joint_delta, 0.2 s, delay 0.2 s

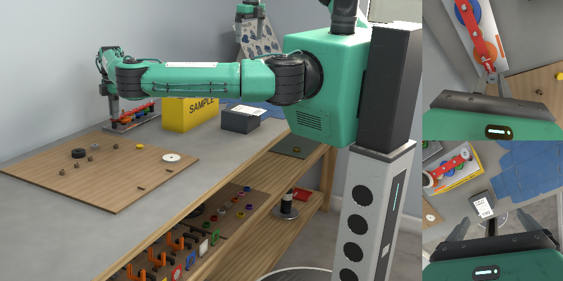R joints 121 34 -93 107 -62 96 -106, 488 -112 1184, 0 0 -100, 0 -100 0, 110. L joints 87 40 -89 69 88 -87 -78, 727 333 926, 0 -1 -100, -96 28 0, 25. Torso joints 611. Base. Camera -630 1278 1496, 63 -68 -38, -72 -69 3

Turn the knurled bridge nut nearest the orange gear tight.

R501500501498501501499500 L507501489499507503344515 T499 B500500500
